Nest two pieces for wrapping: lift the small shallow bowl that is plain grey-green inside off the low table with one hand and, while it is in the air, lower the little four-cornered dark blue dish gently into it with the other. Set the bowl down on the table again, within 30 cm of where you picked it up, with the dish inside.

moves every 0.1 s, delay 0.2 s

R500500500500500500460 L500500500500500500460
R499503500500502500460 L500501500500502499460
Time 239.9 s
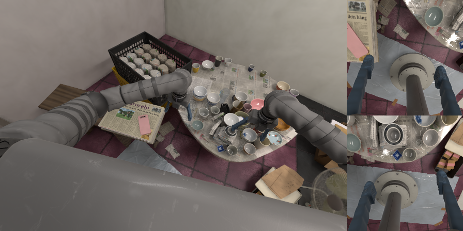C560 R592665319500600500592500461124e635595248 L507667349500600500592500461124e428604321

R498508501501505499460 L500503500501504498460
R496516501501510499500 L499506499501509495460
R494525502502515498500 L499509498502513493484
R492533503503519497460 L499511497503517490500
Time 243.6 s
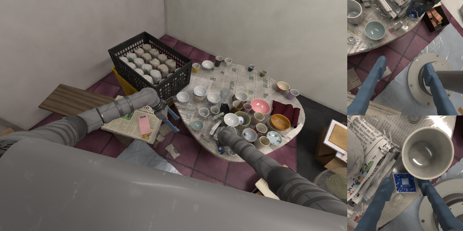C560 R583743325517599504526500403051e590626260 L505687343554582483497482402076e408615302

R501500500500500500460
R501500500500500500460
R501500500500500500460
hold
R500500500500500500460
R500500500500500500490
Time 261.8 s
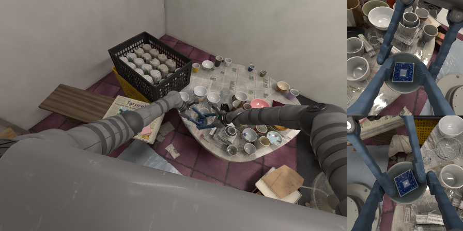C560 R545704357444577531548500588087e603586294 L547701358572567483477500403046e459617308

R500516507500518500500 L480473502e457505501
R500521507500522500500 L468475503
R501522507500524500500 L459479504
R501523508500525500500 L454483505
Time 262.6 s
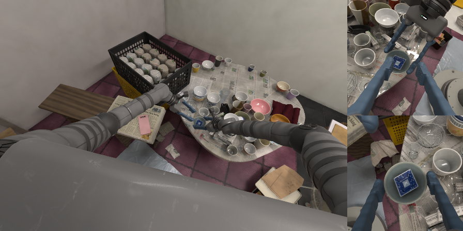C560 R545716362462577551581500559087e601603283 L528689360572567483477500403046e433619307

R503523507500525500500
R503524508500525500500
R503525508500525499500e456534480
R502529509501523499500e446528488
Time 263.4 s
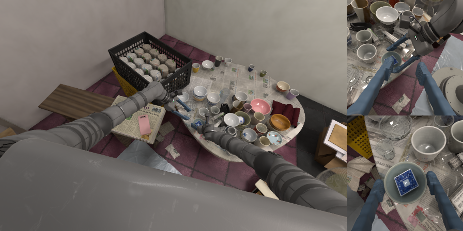C560 R546733367491576564599500514087e576624272 L523687361572567483477500403046e429619307

R498511500
R499506499
hold
hold
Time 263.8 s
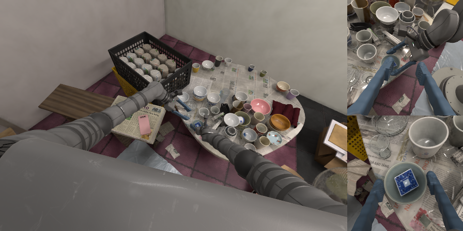C560 R546738368492576564599500511087e564624273 L524687361572567483477500403046e430619307

hold
hold
R500500500500500500516
hold
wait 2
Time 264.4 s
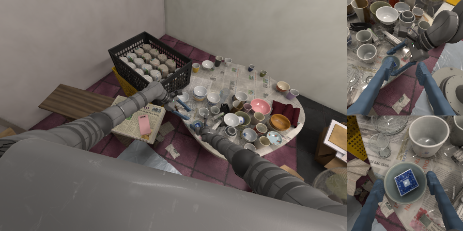C560 R546738368493576564599500511087e563624274 L523687361572567483477500403046e429619307

hold
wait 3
R501496499 L500500500500500500540
R501490494 L500500500500500500540
R502481487 L500500500500500500540
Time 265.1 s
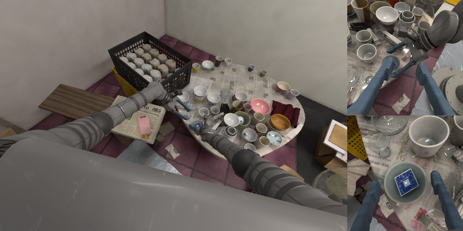C560 R546738368492576564599500511103e563624274 L523687361572567483477500403046e429619307

R502472480 L500500500500500500540
R502462477 L500500500500500500520
R502454477e564494475
R501448477
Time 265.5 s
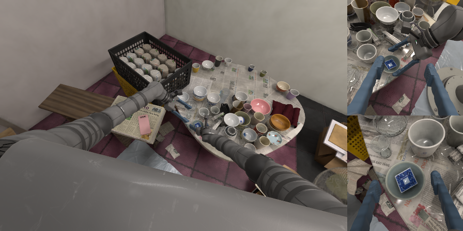C560 R546732364493576564599500511103e582626266 L523687361572567483477500403086e429619307

R502448478
R501455482
R501466488
R500479494
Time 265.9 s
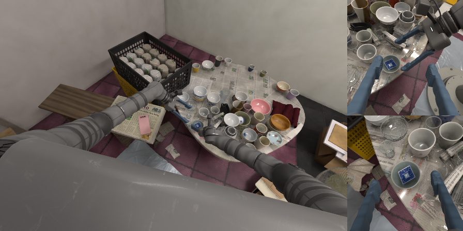C560 R547716356493577564599500511103e599623259 L524687361572567483477500403090e429619307

hold
hold
hold
hold
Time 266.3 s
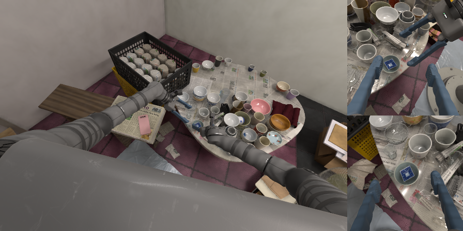C560 R547709354492576564599500511103e602622257 L524687361572567483477500403090e430619307

hold
hold
hold
hold
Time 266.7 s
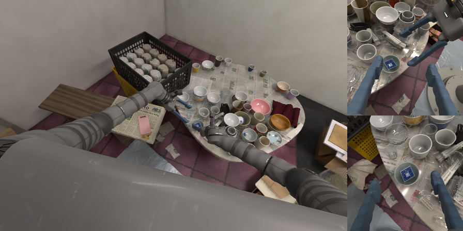C560 R547709354492576564599500511103e602622257 L524687361572567483477500403090e429619307

hold
hold
hold
hold
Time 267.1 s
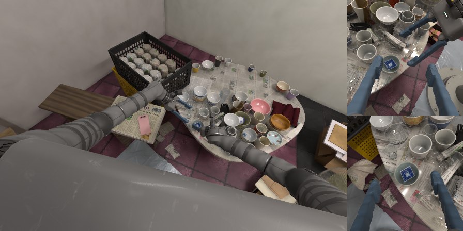C560 R547709354492576564599500511103e602622257 L524687361572567483477500403090e429619307

done
